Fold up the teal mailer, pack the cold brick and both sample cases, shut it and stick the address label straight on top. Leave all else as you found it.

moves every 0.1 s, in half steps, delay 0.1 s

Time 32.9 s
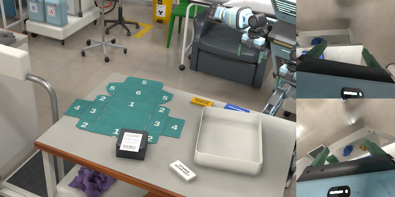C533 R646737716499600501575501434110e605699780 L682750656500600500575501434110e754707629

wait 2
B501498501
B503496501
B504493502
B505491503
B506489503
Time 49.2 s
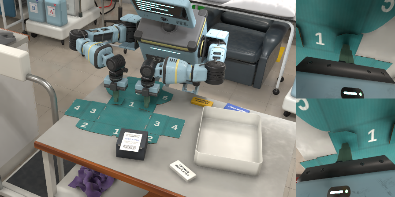C533 R472777660500600500596500472000e418721718 L510776652500600500596500472000e587720643

R479422507500500500508 L521420493498500500508
R463416515500500500524 L538416491500500500517
R461440514e485468530 L540440492
R468466509500500500527e486482526 L533466493500500500530
R475482506 L525484494
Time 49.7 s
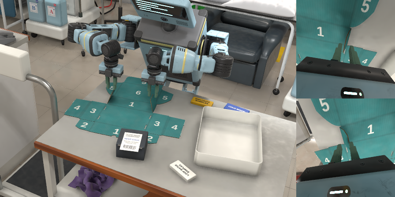C533 R465759663500600499596500472031e415713723 L517759650500600500596500472030e594710644

R481490505 L517490496
R491496505 L508494499
R498500502
hold
hold
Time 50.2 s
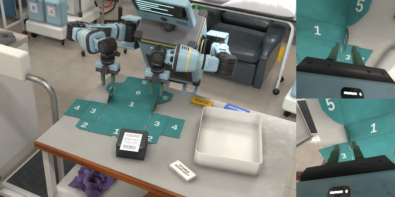C533 R461757664500600499596500472038e414712726 L520756649500600500596500472038e597709644

R502526500502500500496 L500526500500500500496
R502550500502500500492 L500552502500500500492
R502560500 L500562502
R498566502 L498556502
R489568504 L496536499
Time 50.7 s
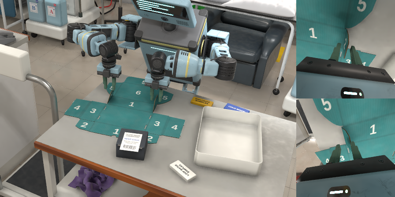C533 R464762663502600498596498473032e413715725 L521766650500600500596500472030e598714643

hold
R481548505
R498502500499500504470 L500496500500500500470
L504498501
hold
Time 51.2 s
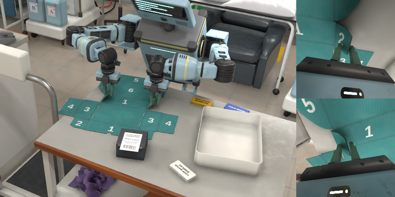C533 R462770664500600500596500472025e413719725 L520769650500600500596500472025e597716643

hold
hold
hold
hold
R508484503499504494500e497488510 L507488505e496504499
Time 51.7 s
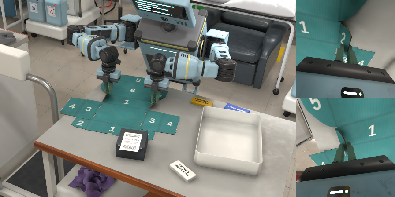C533 R461768665497600500596503473012e413717725 L519767650497600500597503474012e598715643

R510460514499506492500 L510464512501506492500e495468507
R516468541501512494500 L514472528501512494500e501466506
R518482569500518500500 L515482547499516496500e501480504
R522494582500518500500 L518496555499518496500
R522500580500518500500 L518502553500518498500
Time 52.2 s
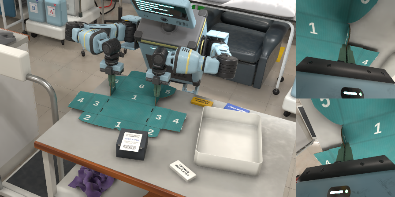C533 R466762676500600500594500467002e411714730 L522761657499600500595501467002e599711644

R520508572502518500500 L515510547500518498500
R516518557502516502500e491498521 L512522540501516496500
R507534533 L508536526
R500540512 L506542511
R498528502 L504532503
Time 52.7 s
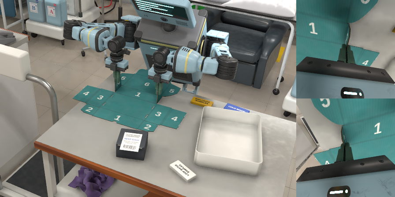C533 R470767690500600499591499458002e407715737 L524766666499600499591501459002e599713643

hold
hold
R499502496500500500500 L499502496500500500500
hold
R498502498
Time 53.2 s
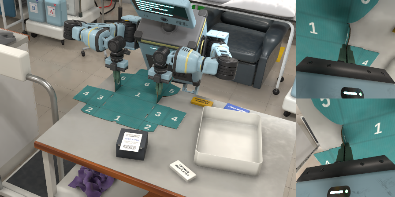C533 R470766690500600499591500458002e407715737 L524765665498600499591501459002e599713643

hold
L500502502
hold
R500500500500500500500 L500500500500500500500
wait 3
R500500500500500500532 L500500500500500500532
hold
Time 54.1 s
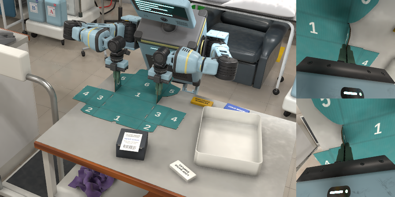C533 R470767690500600499591500459002e407715737 L524766665498600499591501460002e599713643

hold
hold
hold
hold
R500498500500502500503 L500498500500502500503
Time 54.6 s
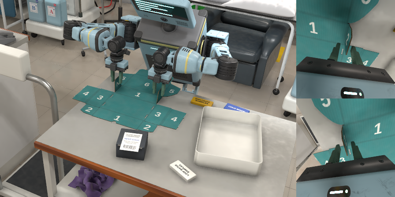C533 R470767690500600499591500459034e407715737 L524766665498600499591501460034e599713643

R500480500502504500500 L499478504501506496500
R500456498502506500497 L497452508501504496508
R490446472502522500500 L464444497496502501500
R477450436500542500490 L424454481489500504510
R465470406500560498500e521482467 L392486478485500506500
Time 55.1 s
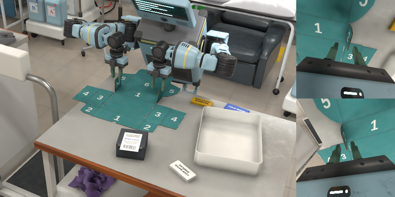C533 R470758687500600500587500451031e408712736 L521757666499600498590500457045e596709644

R458494391500570500493e524488459 L377518484483500508510
R456512386500574500500e527496453 L378544494482500510500
R458524387500574500494 L386560505482500510507
R460532387500574500500 L397568511482500510500
R460536387498574500496 L411568511485500508500
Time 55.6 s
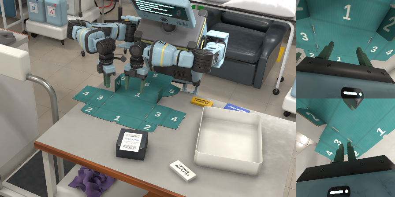C533 R459757659500600501540501408011e416710724 L490763663493598484590499457072e569709651

R460536389498572502500 L447562506491500507500e453526519
R461536393500572502495 L479552503e483518508
R466532404500564502500 L498540500e496516499
R472528417498554500500 L500528500e498516498
R475522434498542500500 L500520500
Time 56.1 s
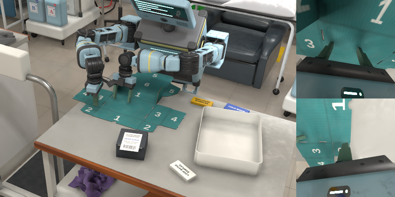C533 R450765633500600501480501402000e430715706 L478777665489597477591500458072e558716655

R485516465498522502500
L500520500500502498500
R498504498
R500502498500500500500
hold
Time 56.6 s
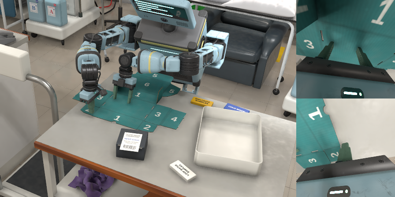C533 R446769622500600500456500410000e438718700 L478778665488596476590500457071e558716655

R498502498
hold
R500510502
R503534509
R504550513
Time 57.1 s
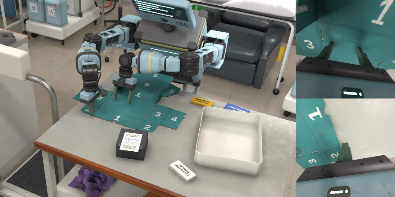C533 R446770623500600500456500410000e438718700 L478778665488596476590501457071e558716655

R503546509
R500532502
R500526500
R500520500e500502500
hold
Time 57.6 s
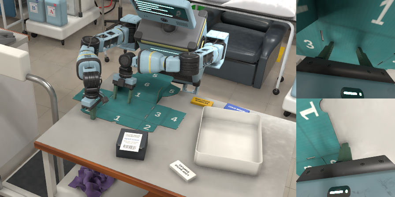C533 R447779624500600500456499410000e434723701 L478778665488596476590501457071e558716655

hold
hold
R504508513 L500524500
R511506524 L498528498
R509504520
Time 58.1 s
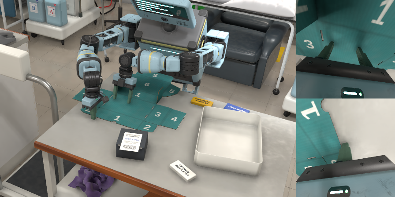C533 R448779626499600499456499410000e434721702 L478778665488596476590501457071e558716655

R506502511
R507496509
R507486509
R507480509
R508478511
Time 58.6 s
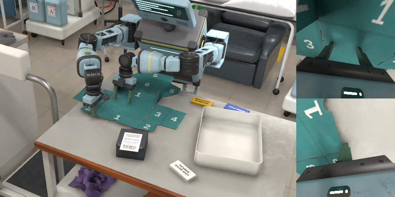C533 R448777627499600498456497410000e431720704 L478778665489597477590501457071e558716655

R508476513
R510472516
R511470518
R513470520
R515472522507500497500
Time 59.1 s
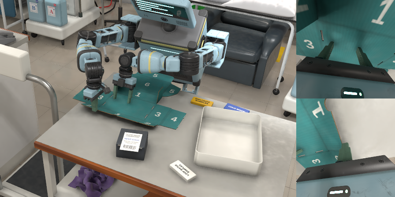C533 R449770629499600498456498410000e430717706 L478778665488597477590501457071e558716655

R515474524509500495500
R517480525509498495500
R517484525509498495500
R518496527511500494500
R520510531513500494500
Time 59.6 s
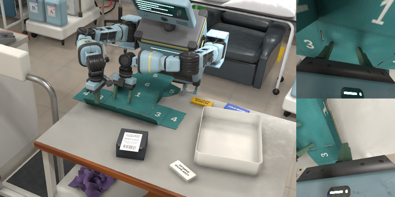C533 R451763635501600503456503410000e428713708 L478778665488597477590501457071e558716655

R525522538513500492500
R524528542513500492500
R518520539513500492500
R515516535511500494500
R515518533509500497500e490502511
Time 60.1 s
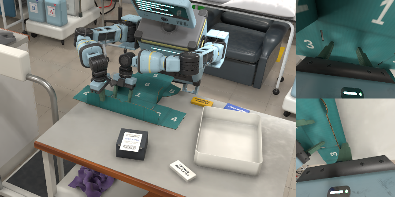C533 R457766645506599513457514411000e425715710 L478778665488597477590501457071e558716655

R514520530e485502516
R512526526502500498500e486506514
R511528522
R506520513
hold
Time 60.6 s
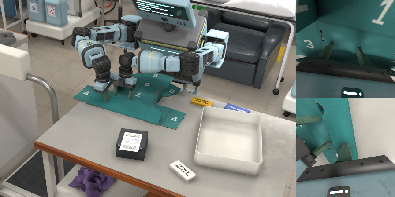C533 R460770652507599515457517411000e422716714 L478778665488597477590501457071e558716655

hold
hold
hold
R497506495500504500500
R478496474491518505500
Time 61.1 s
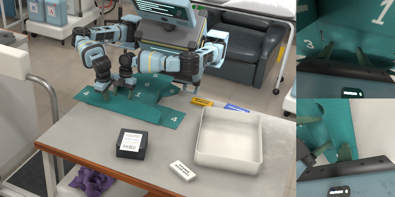C533 R460770652507599515457517411000e422716714 L478778665488597477590501457071e558716655

R455486449484534512500
R440484443482552513500
R437488448484562512500
R439498463491568507500
R445510474498568502500
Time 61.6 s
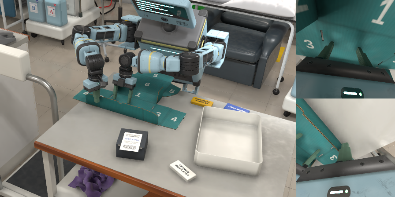C533 R448767641500600500423501437000e422714715 L478778665488597477590501457071e558716655

R450518484500568500500e498502502
R453524493500570500500e495500503
R457528502500570500500
R460534508502566500500
R466532511500560498500
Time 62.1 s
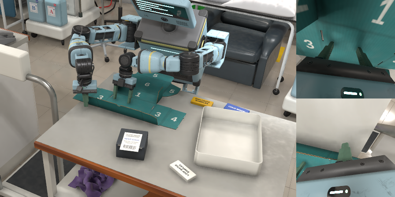C533 R436771639500600500400500491000e420715716 L478778665488597477590501457071e558716655

R474530512500550498500
R485518506500530500500
R494508499
hold
hold
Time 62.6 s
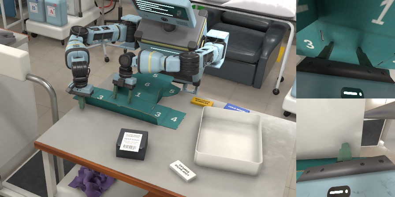C533 R431777642500600499404500527000e418717719 L478778665488597477590501457071e558716655

hold
hold
R497504495
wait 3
R511504522502520498500
R527502549507534497500
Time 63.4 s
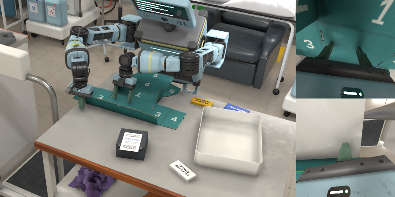C533 R431777642500600500404500529000e418717719 L478778665488597477590501457071e558716655

R540494560515526494500
R552492558522510491500
R564498546522502489500
R572504533520500491500e513496484
R576508517513498494500e520494473
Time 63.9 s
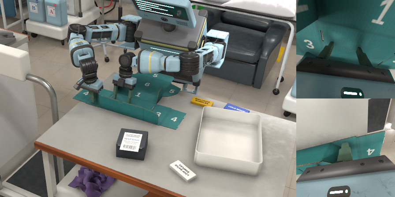C533 R445775657507599514410500544000e415716723 L478778665488597477590501457071e558716655

R577510499507498497500e525496467
R566508475502500498500
R553504455498500500500
R532504446491500503500
R514504447487500506500
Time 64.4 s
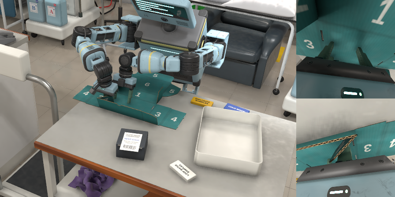C533 R463777652508598517410500543000e422715713 L478778665488597477590501457071e558716655

R503504466
R498502486496500501500
hold
hold
hold
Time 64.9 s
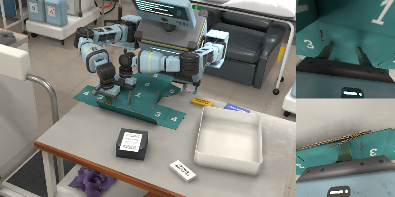C533 R465777647505599511410500543000e426715710 L478778665488597477590501457071e558716655

R496500497
R496484499
R495464505498500502500
R490440511491500503500
R484424512487500506500
R482424511487500506500
